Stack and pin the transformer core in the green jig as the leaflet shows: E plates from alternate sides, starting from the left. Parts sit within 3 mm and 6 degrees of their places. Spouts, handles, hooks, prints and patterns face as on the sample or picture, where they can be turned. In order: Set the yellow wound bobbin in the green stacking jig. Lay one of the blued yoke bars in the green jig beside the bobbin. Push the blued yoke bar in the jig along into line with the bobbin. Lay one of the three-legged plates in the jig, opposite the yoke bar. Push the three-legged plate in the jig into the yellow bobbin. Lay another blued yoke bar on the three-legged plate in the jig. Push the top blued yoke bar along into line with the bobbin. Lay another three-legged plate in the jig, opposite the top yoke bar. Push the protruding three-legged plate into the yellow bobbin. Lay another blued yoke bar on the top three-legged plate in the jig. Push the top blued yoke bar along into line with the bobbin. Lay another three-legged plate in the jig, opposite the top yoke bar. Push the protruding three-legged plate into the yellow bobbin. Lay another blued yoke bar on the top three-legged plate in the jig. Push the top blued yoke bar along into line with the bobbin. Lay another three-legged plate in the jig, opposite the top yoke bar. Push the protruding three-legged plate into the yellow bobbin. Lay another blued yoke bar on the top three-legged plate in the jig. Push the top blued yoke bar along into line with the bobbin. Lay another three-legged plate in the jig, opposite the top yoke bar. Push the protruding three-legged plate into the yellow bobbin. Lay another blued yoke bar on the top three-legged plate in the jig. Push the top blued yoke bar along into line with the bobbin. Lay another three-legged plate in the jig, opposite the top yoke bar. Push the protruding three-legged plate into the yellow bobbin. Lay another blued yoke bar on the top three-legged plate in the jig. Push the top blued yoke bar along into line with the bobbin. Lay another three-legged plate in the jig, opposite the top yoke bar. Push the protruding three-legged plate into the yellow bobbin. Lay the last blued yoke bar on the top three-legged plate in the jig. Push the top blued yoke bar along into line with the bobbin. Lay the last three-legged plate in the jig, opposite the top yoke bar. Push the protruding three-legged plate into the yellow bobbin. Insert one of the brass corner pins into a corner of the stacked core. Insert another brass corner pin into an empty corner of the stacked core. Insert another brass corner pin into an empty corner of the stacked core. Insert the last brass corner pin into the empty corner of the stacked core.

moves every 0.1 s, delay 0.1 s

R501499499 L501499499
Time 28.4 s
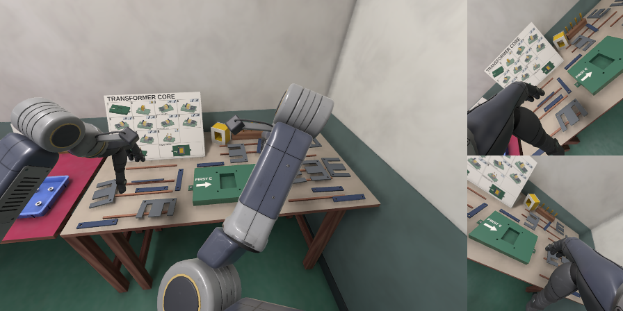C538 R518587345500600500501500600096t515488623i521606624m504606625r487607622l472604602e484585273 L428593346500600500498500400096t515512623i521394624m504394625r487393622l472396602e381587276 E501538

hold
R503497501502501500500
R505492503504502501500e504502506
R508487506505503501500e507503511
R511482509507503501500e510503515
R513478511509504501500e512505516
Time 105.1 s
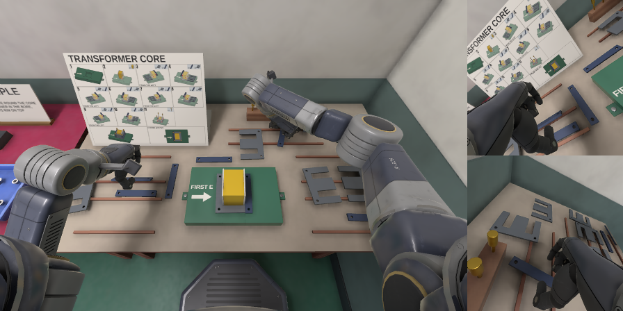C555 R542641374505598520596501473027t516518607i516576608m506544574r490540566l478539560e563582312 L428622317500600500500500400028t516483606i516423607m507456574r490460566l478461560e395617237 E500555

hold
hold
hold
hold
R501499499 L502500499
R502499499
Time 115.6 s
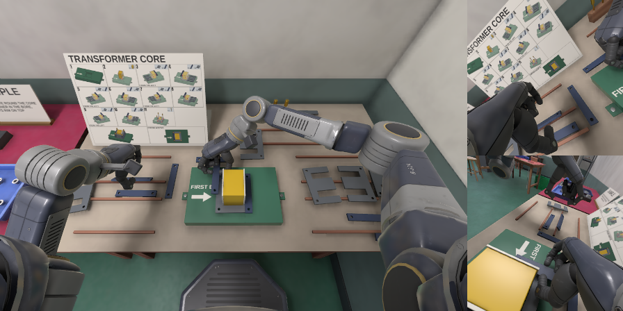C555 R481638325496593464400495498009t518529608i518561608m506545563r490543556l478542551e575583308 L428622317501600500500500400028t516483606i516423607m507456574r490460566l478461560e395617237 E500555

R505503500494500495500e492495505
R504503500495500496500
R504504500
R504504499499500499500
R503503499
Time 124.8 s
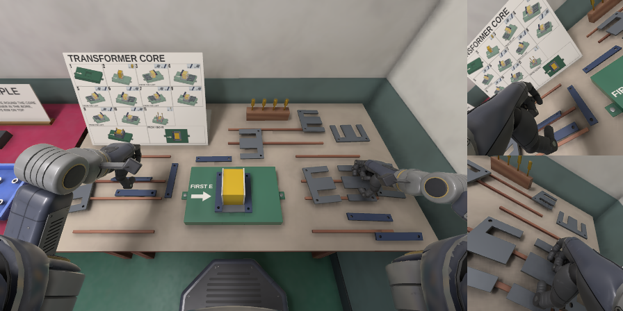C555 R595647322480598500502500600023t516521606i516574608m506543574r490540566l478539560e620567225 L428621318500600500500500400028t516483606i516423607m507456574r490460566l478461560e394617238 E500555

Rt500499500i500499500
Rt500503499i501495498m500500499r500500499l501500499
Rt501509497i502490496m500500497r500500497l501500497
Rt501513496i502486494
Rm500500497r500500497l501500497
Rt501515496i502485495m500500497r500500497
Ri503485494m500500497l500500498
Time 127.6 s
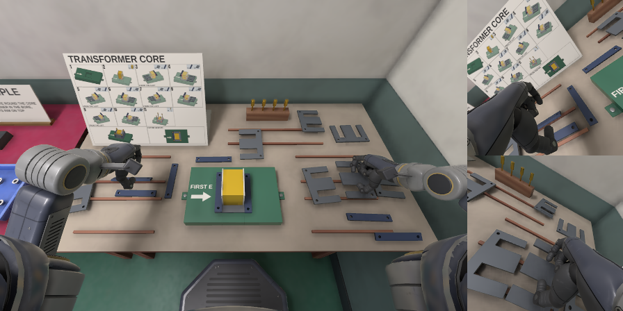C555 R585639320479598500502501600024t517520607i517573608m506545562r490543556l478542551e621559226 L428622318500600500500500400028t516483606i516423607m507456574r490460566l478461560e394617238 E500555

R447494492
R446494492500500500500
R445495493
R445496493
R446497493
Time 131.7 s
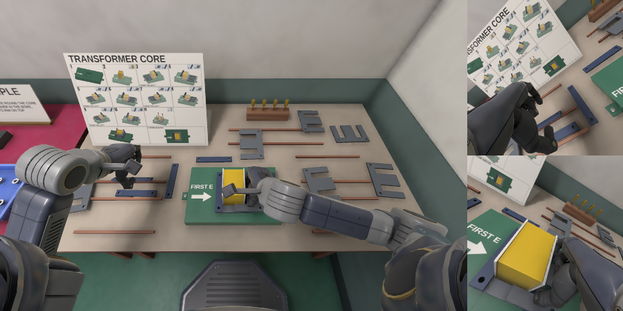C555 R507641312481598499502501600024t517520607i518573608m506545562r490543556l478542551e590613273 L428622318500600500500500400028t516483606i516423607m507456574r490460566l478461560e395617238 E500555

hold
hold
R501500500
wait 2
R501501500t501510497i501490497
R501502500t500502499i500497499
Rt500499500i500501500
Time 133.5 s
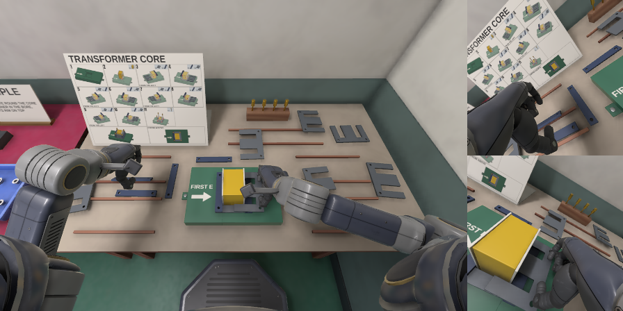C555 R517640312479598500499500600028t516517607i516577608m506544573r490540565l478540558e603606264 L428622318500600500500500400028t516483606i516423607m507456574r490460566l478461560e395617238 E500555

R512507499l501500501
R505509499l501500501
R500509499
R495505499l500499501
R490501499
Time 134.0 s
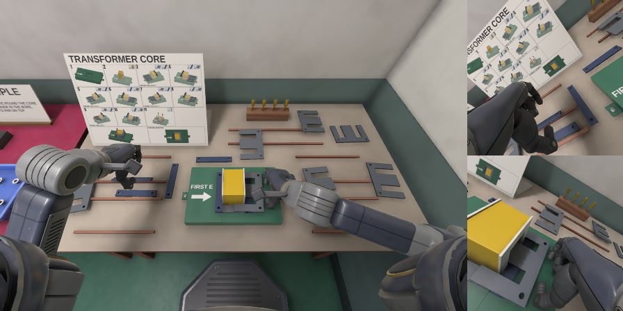C555 R519644311479598499499501600028t516517607i516577608m506544574r490540566l479540559e605605261 L428622318500600500500500400028t516483606i516423607m507456574r490460566l478461560e395617238 E500555

R486500500
R484500499
R485500499t500500499i500500499l501500500
R487500499
R491500499
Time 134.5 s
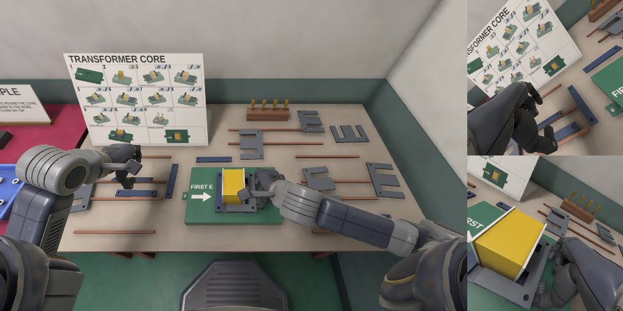C555 R512644311480598499499501600028t516518606i516577607m506544574r490540566l479539560e598610266 L428622318500600500500500400028t516483606i516423607m507456574r490460566l478461560e395617238 E500555

R495499500
R498499499
R499500499
Rt501499500
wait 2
R499499499
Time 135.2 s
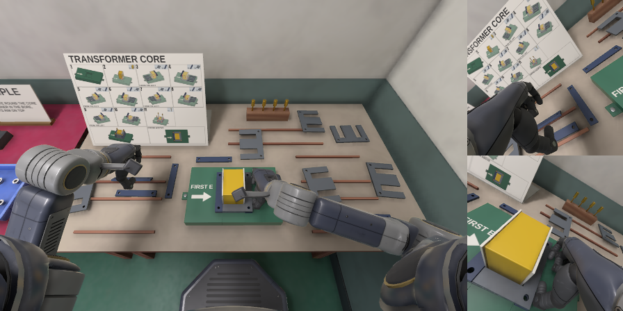C555 R510644312480598499499500600028t516517606i516577607m506544574r490540566l479539560e596611267 L428622318500600500500500400028t516483606i516423607m507456574r490460566l478461560e395617238 E500555

R498499499
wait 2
Ri500500501
hold
Rt500495503i499504504
R504496500t500488512i499514516
R508493500t499484517i500513518
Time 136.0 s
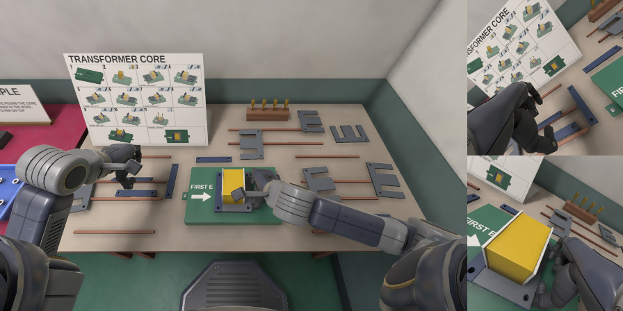C555 R510643312479598500499500600031t516515608i516578610m506544574r490540566l479539560e596611267 L428622318500600500500500400028t516483606i516423607m507456574r490460566l478461560e395617238 E500555

R510494502t499490513i501509514
R512497506t500497506
R513494513i500507501
R511488519i499506500e506490507
R506483530t499500500i498503499e500490518
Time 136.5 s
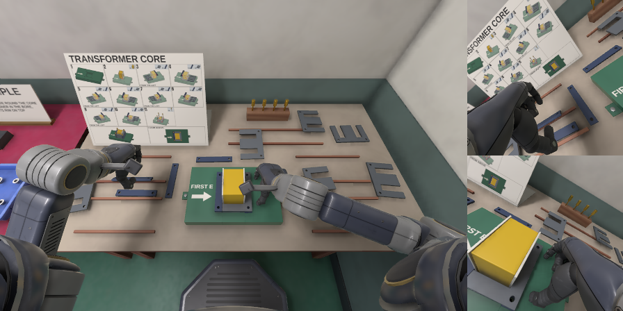C555 R515638315479598500499500600048t516503625i517588627m506544574r490540566l479539560e599608268 L428622318500600500500500400028t516483606i516423607m507456574r490460566l478461560e395617238 E500555

R499483541i498501498e492491528
R489488546501500500500i499500498e485491536
R480493546e480491538
R473498543e474492537
R467502538e470493535
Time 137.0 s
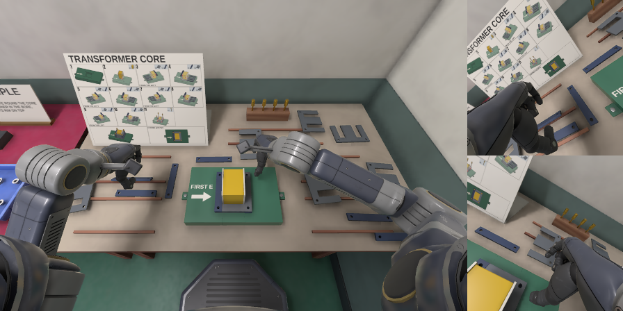C555 R510632338480598500499500600049t515503625i515590625m506544574r490540566l479539560e590603286 L428622317500600500500500400028t516483606i516423607m507456574r490460566l478461560e395617237 E500555

R462506532e466495532
R459510525e464496527
R459512515502501501500e466498520
R463514506e470501514
R472515500
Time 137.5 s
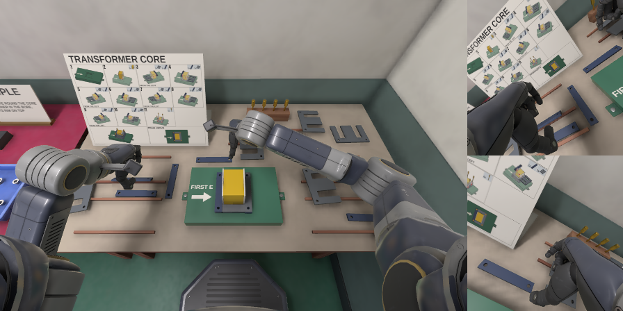C555 R489636352479598500500500600049t515503625i515590625m506544574r490540566l479539560e572601300 L428622317500600500500500400028t516483606i516423607m507456574r490460566l478461560e395617237 E500555

R482513497501500500500
R491507496
hold
R501500499
hold
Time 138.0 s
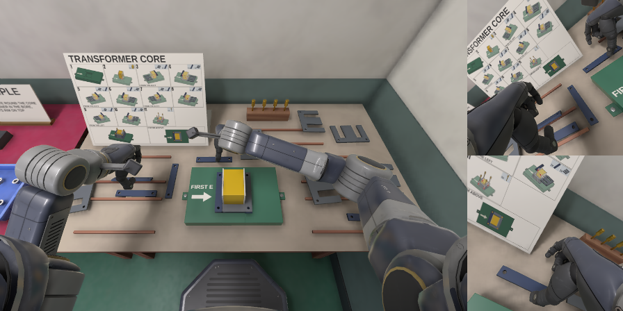C555 R482641352479598501500499600049t515503625i515590625m506544574r490540566l479539560e568602301 L428622317500600500500500400028t516483606i516423607m507456574r490460566l478461560e395617237 E500555

hold
hold
R501506498501499500500
R500512498
R500513499
R501510499
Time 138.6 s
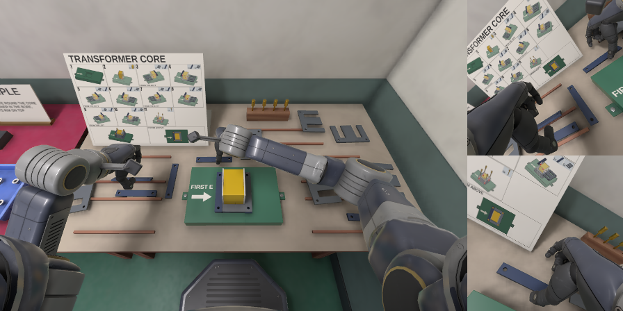C555 R482645352479598502499498600049t515503625i515590625m506544574r490540566l479539560e568604299 L428622317501600500500500400028t516483606i516423607m507456574r490460566l478461560e395617237 E500555

R502506502
R502502506
R504500510
R506500512
R504499507t500502499
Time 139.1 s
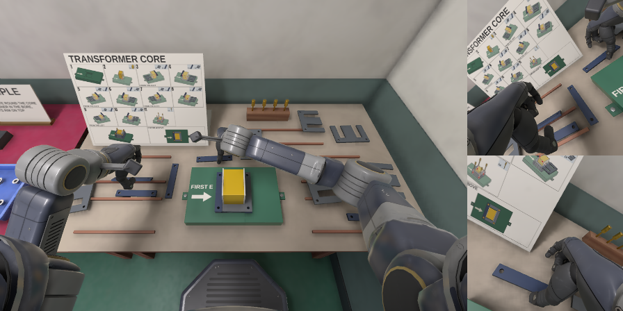C555 R483647356479598502499498600051t515501625i515590625m506544574r490540566l479539560e568604299 L428622317501600500500500400028t516483606i516423607m507456574r490460566l478461560e395617238 E500555

R502497501e501496503
R500492498t500502500
R500488498
R500491498t500500501
hold
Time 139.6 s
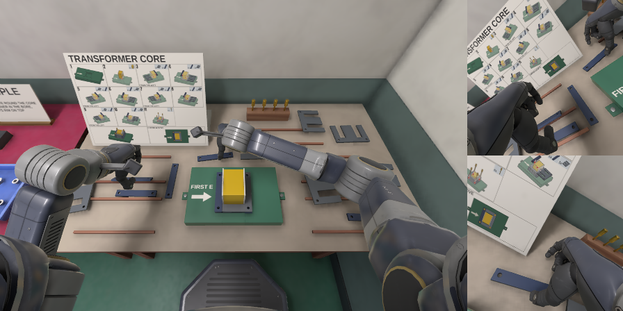C555 R484643356479598502499498600048t515504624i515590625m506544574r490540566l479539560e569602301 L428622317501600500500500400028t516483606i516423607m507456574r490460566l478461560e395617238 E500555

hold
hold
R499499497500499500500t500503496i500493490
R498498495499497500500t500508489i501488482
R497498494499496500500t500511483i501490485
R498498494500497500500t501509486i502491492
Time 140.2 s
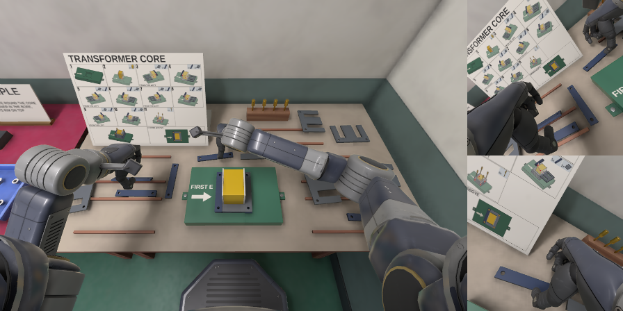C555 R483643354479598500495499600033t516513614i516578609m506544574r490540566l479539560e569602301 L428622317501600500500500400028t516483606i516423607m507456574r490460566l478461560e395617237 E500555

R497499493499497500500t501510492i501491498
R497499493499496500500t500505498i500500499
R497499494t500507498i500495498m500500499r500500498l500500499
R498501495500497500500t500502499i500497500m500500501r500499500l500500501
R498502495499497500500t501502500l500500501
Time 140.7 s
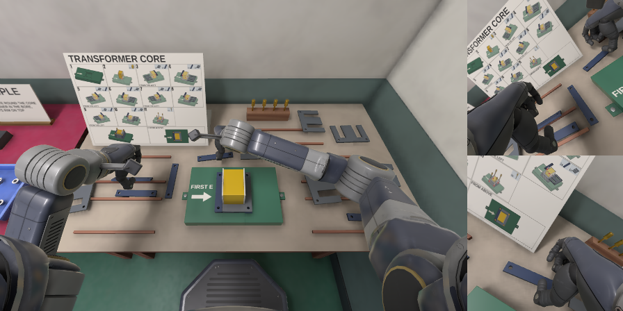C555 R481643351479598498490500599019t516523606i517569607m506544573r490540566l479539559e569602300 L428622317501600500500500400028t516483606i516423607m507456574r490460566l478461560e395617238 E500555

R498502495499497500500t501501500r500500501
R498501494499497500500t500503499i500497499m500500499r500501499l500500499
R498501494t500508498i501492497m500500497r500500497l501500497
R499501497500499500500t500500501i500501500m500499500r500501500l501500500
Rt500498501m500500501r500500501l500500501
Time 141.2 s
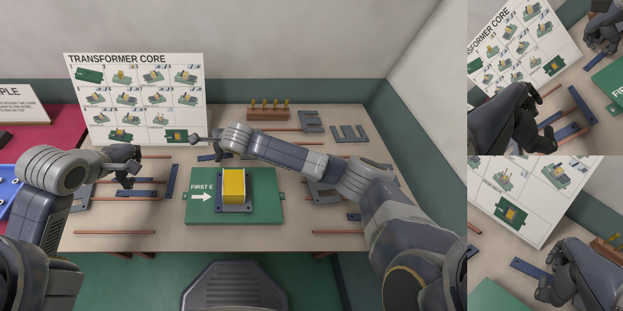C555 R480644349480598496486501599011t517528605i518564606m506544573r490540565l479539558e569602300 L428622317501600500500500400028t516483606i516423607m507456574r490460566l478461560e395617238 E500555

hold
R501499499
R501500499
R501507499e501500499
R501515499e501503497
R501517499
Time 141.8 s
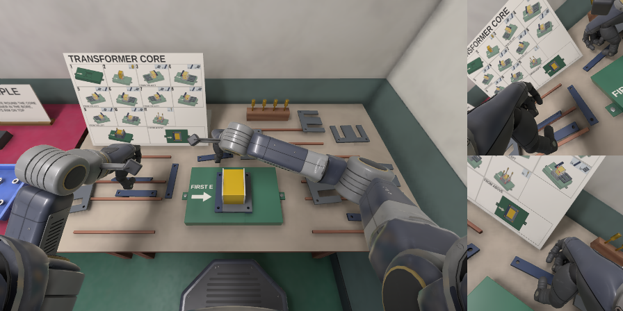C555 R480646349480598496485501599017t517525606i517569607m506544574r490540566l478539560e569603300 L428622317501600500500500400028t516483606i516423607m507456574r490460566l478461560e395617237 E500555

R501514499
R501508499
hold
hold
hold
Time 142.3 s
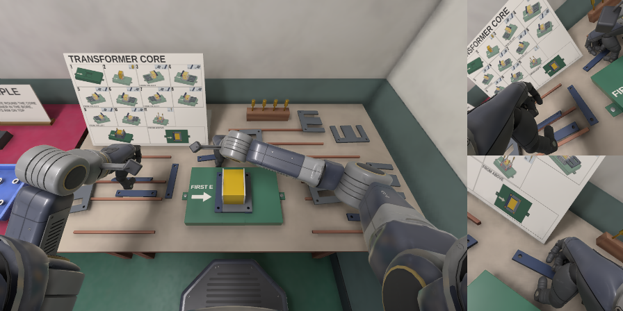C555 R480651349480598496485501599017t517525606i517569607m506544574r490540566l478539560e569605298 L428622317501600500500500400028t516483606i516423607m507456574r490460566l478461560e395617237 E500555

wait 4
R501499500t501505500i501496500
hold
Ri500496500
Rt500502500i500496501
Ri500496501
Rt500502500i501495500
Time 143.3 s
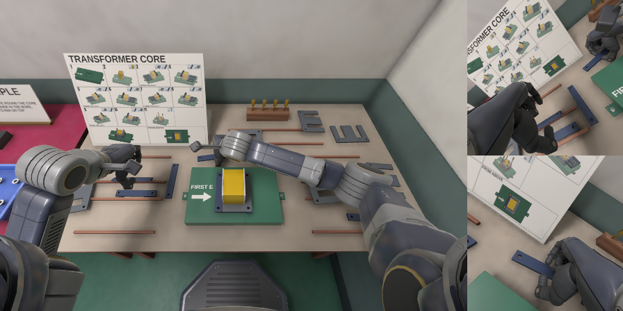C555 R480651349480598496485501599009t518530606i518564608m506544574r490540566l478539560e569605298 L428622317501600500500500400028t516483606i516423607m507456574r490460566l478461560e395617237 E500555

Rt500500499i500498498
Rt500503498i500497497m500500497r500500497l501500498
Rt501505497i501495497
Rm500500497r500500497l501500497
Rt500506498i501493498m500500497r500500497l501500497
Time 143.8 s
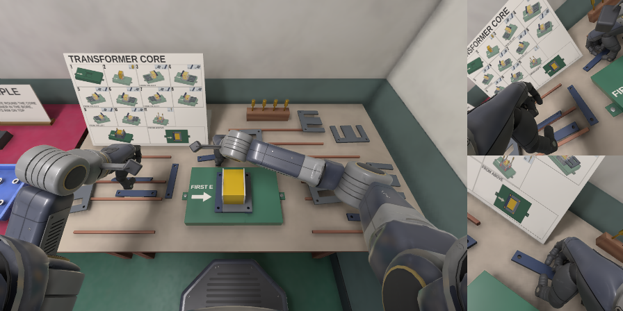C555 R480651349480598496485501599008t518530606i518563607m506544571r490540564l479539558e569605298 L428622317501600500500500400028t516483606i516423607m507456574r490460566l478461560e395617237 E500555

Ri501492497m500500497r500500497
Rm500500497r500500497l500500498
Rt500507497m500500497r500500497l500500498
R500499499
R500497499m500500497r500501498l500501498
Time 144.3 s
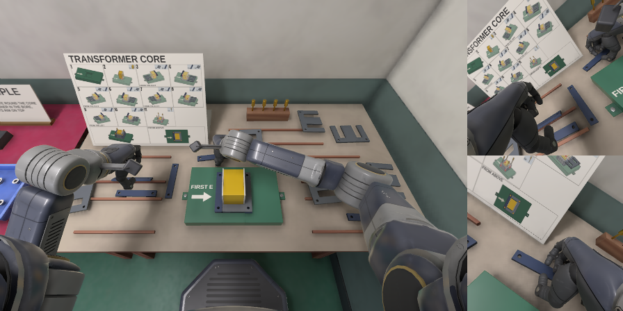C555 R480651349480598496485501599008t518530606i518563608m506544567r490540559l479539554e569605298 L428622317501600500500500400028t516483606i516423607m507456574r490460566l478461560e395617237 E500555

R501494499
R501490499
R501488499m500501498r500501499l500501499
R500488499
R500490499
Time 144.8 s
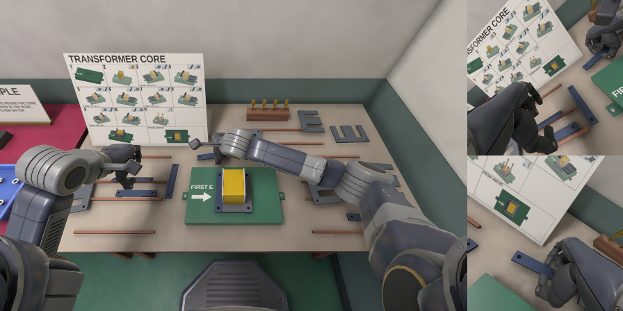C555 R480647349480598496485501599008t518530607i518562608m506545563r490541557l478541552e569603299 L428622317501600500500500400028t516483606i516423607m507456574r490460566l478461560e395617237 E500555

R500492499r499501499l500501499
R501495499
hold
hold
hold
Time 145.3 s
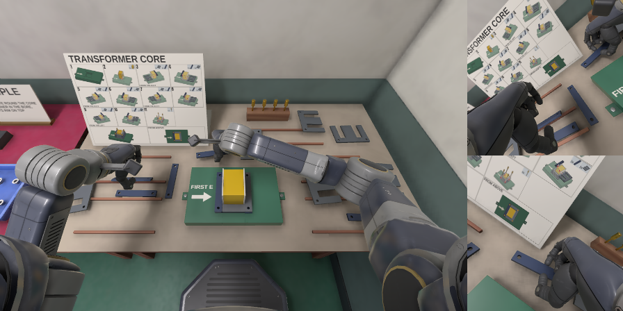C555 R480645349480598496485501599008t518530607i518562608m506545563r490542556l478542551e569603300 L428622317501600500500500400028t516483606i516423607m507456574r490460566l478461560e395617237 E500555

hold
R503487499500498500500e504492504
R506474498500495500500e510486506
R512467495500489501500e518485503
R516468493500484501500e524486499
R519472493500482501500e526486496
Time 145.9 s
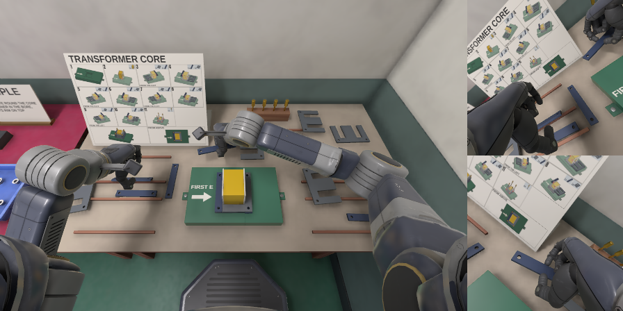C555 R484633347480598493471501596008t518530607i518562608m506545563r490542556l478542551e576597301 L428622317501600500500500400028t516483606i516423607m507456574r490460566l478461560e395617237 E500555

R519477492500481501500
R518482492500481500500
R518485491500481500500
R518487491500481501500
R518489491499481501500
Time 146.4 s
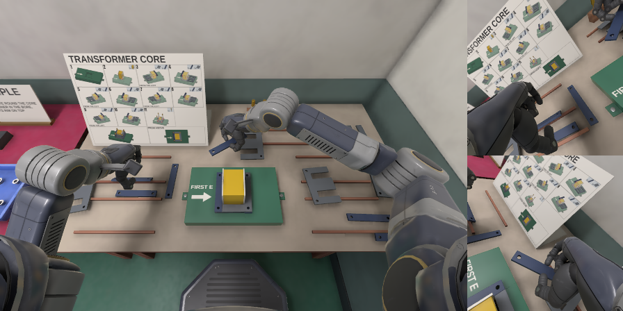C555 R494623343483598486439501579008t518530607i518562608m506545563r490542556l478542551e588592296 L428622317501600500500500400028t516483606i516423607m507456574r490460566l478461560e395617237 E500555

R517491491499481500500
R516492491500481500500
R516494491500481501500
R516496491499481501500e507497496
R515498490499481500500
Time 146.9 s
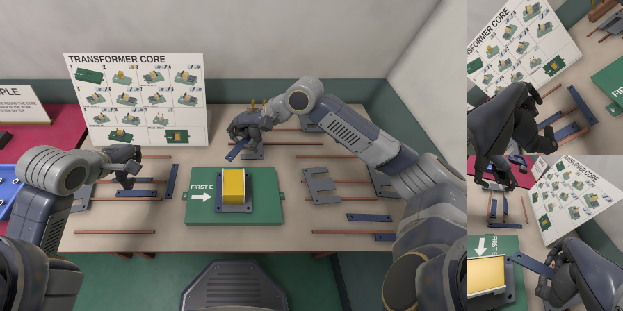C555 R503620338488597480415500553008t518530607i518562608m506545563r490542556l478542551e593591293 L428622317501600500500500400028t516483606i516423607m507456574r490460566l478461560e395617237 E500555

R514500489500482500500
R513502488500482500500
R512504488500481500500
R511509488499481500500
R508514486499481500500
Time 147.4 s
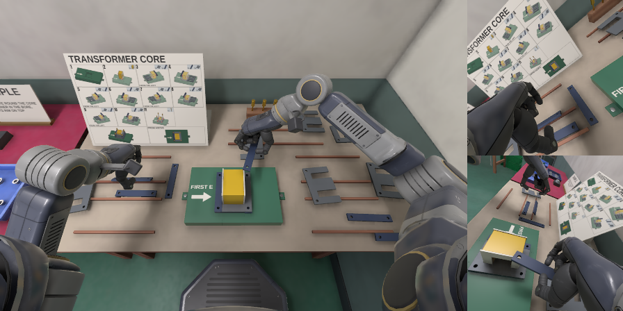C555 R510622332495597476402500521008t518530607i518562608m506545563r490542556l478542551e594592292 L428622317500600500500500400028t516483606i516423607m507456574r490460566l478461560e395617237 E500555

R503522484500483500500e496507499
R498528484500486500500e495509498
R495528487500491500500e494511498
R493522491500496500500
R495512495
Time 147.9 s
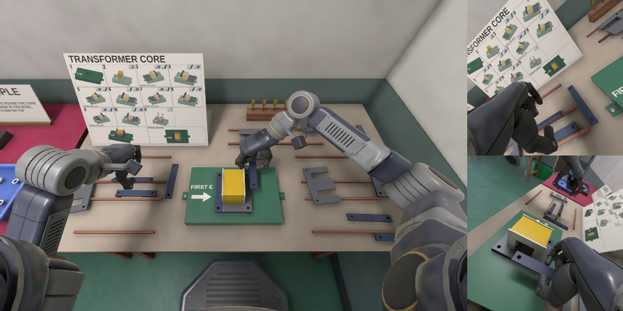C555 R509635325500597476400500499008t518530607i518562608m506545563r490542556l478542551e591597290 L428622317500600500500500400028t516483606i516423607m507456574r490460566l478461560e395617238 E500555

hold
R501499499500500500500
hold
R500500500
R497504500499499502500
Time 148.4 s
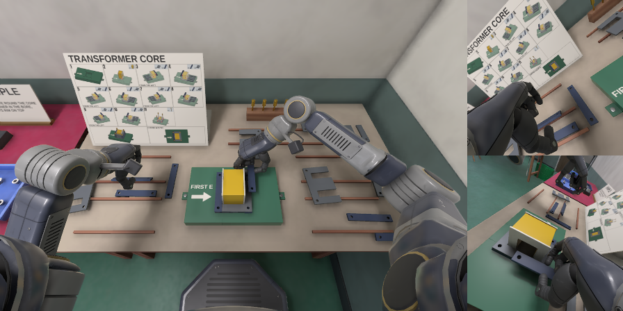C555 R509636325500597475400500499008t518530607i518562608m506545563r490542556l478542551e591598290 L428622317500600500500500400028t516483606i516423607m507456574r490460566l478461560e395617238 E500555

R494508500498498503500
R495507500
R497504499
R498502499
R499501499
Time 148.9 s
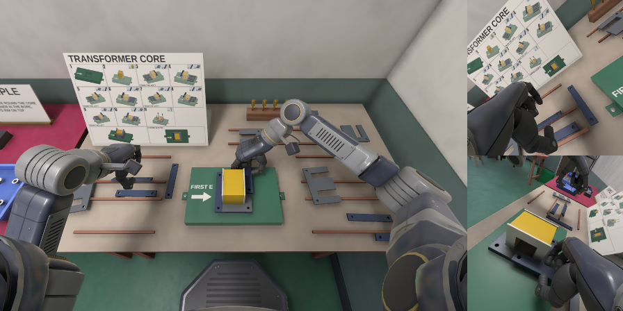C555 R506640325498596474400497497008t518530607i518562608m506545563r490542556l478542551e589600290 L428622317500600500500500400028t516483606i516423607m507456574r490460566l478461560e395617237 E500555

hold
R501500499
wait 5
R500500499
hold
hold
R500501499t500503498i501496498
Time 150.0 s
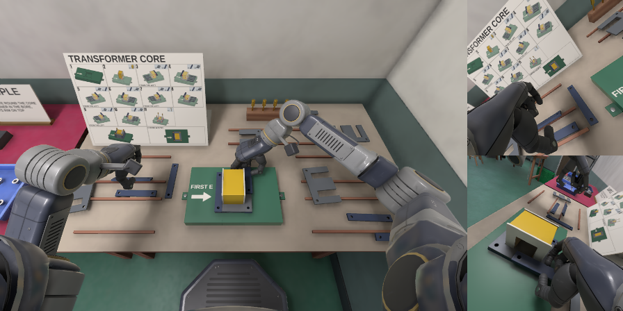C555 R506640325498596474400498497008t518530607i518562608m506545563r490542556l478542551e589600290 L428622317500600500500500400028t516483606i516423607m507456574r490460566l478461560e395617238 E500555

Rt500500501i500499500
Rt500498500i500501500
Rt500497500i500503500
R501499499t500495501i500504500
R501498499t499495500i499505500m500499503r500499502l500499501
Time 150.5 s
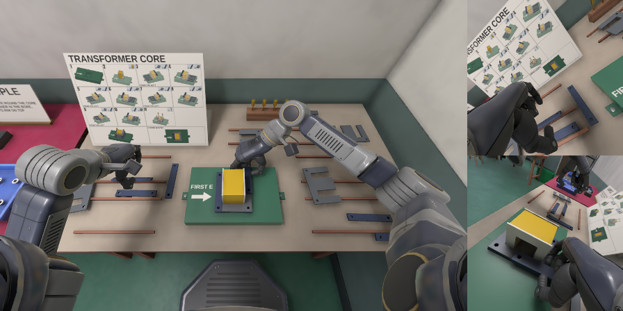C555 R506640325499596474400498497013t518527607i518565608m506545563r490542556l478542551e589600290 L428622317500600500500500400028t516483606i516423607m507456574r490460566l478461560e395617238 E500555

R500495499t499497500m500499507r501497503l500500503
R501493500500501500500m500498507r500499506l500499503
R505494507501506500500m500500506r500500504l501498506
R509496515503513499500t500501500m500500505r500499503
R511497518504516498500r500500502l500500503e510496494
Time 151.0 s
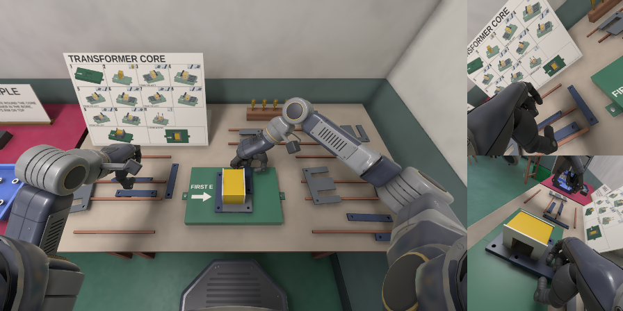C555 R508638329497597476400498507017t517524607i517569608m506543572r490540562l478539557e591600289 L428622317500600500500500400028t516483606i516423607m507456574r490460566l478461560e395617238 E500555

R511498518504515498500r500500502l500500502
R511499523502509498500r500500502
R509500527r500500502
R506503522
R504507513
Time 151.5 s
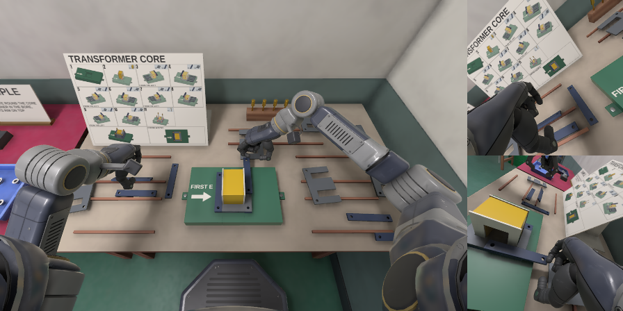C555 R513638341496598479402501521016t517525607i517569608m506543574r490540565l478539559e591597291 L428622317500600500500500400028t516483606i516423607m507456574r490460566l478461560e395617237 E500555

R502509504r500500501
R500509498
R500506493
R500502489e505501494
R500500485
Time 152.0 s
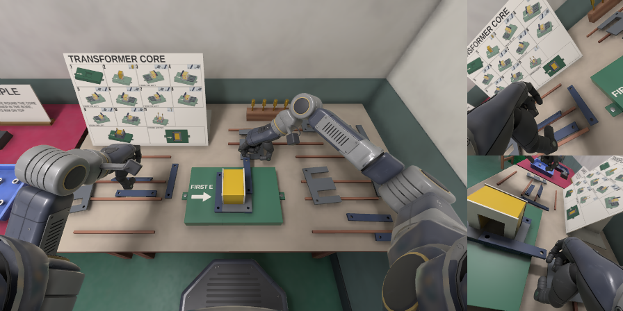C555 R513642340496598479402500520016t517525607i517569608m506543574r490540566l478539559e591599290 L428622317500600500500500400028t516483606i516423607m507456574r490460566l478461560e395617237 E500555

R500499482
R500499480
R500499480
R500500483
R499500486
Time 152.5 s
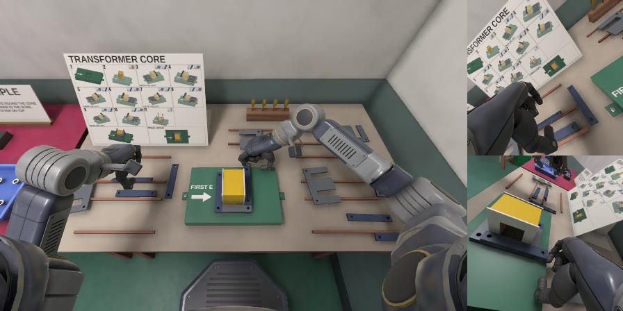C555 R513642331496598479402500521016t517525607i517569608m506543574r490540566l478539559e594602284 L428622317500600500500500400028t516483606i516423607m507456574r490460566l478461560e395617237 E500555

R499499490
R500499493
hold
Ri500500499
hold
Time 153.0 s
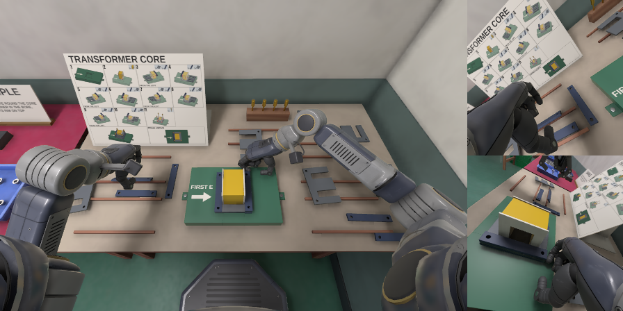C555 R513642328496598479402500520016t517525607i517569607m506543574r490540566l478539559e595603282 L428622317500600500500500400028t516483606i516423607m507456574r490460566l478461560e395617237 E500555

hold
R508494500501506500500e509497493
R517488501502512500500
R522486498503516500500i500500501
R524486496503518499500
R524487494503519498500
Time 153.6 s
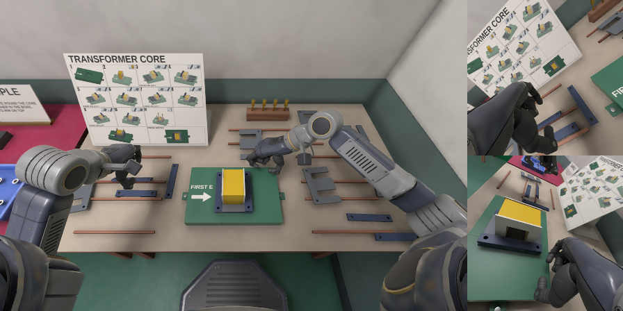C555 R521637328493598484409500542016t517525607i517569608m506543574r490540566l478539559e602602272 L428622317500600500500500400028t516483606i516423607m507456574r490460566l478461560e395617237 E500555

R524488494503519498500
R524489494502519499500
R524489494502519499500e510499473
R524489493502518498500
R524489493502518497500
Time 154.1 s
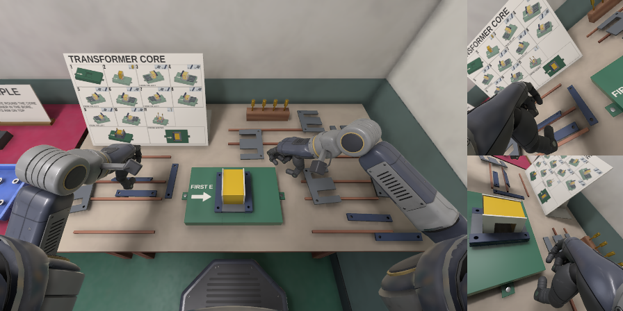C555 R534631325491599492430499571016t517525607i517569608m506543574r490540566l478539559e608603256 L428622318500600500500500400028t516483606i516423607m507456574r490460566l478461560e395617238 E500555

R524490493501519497500
R524490493501519497500
R523490492502518498500
R523490492502518497500
R524491493501519497500
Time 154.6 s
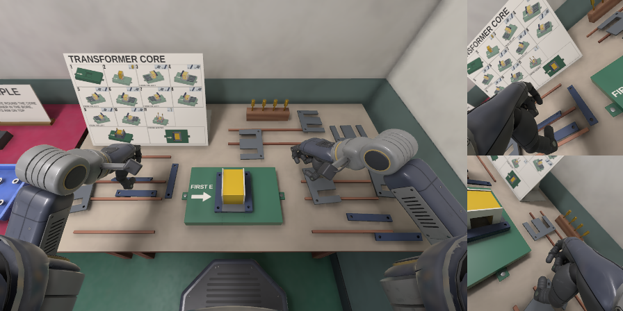C555 R548625322494600498459499591016t517525607i517569608m506543574r490540566l478539559e609604244 L428622318500600500500500400028t516483606i516423607m507456574r490460566l478461560e395617238 E500555

R524491493500519497500
R523492492500518497500e502497488
R523494493501518497500e501497489
R521497493500517497500
R518500494500514498500
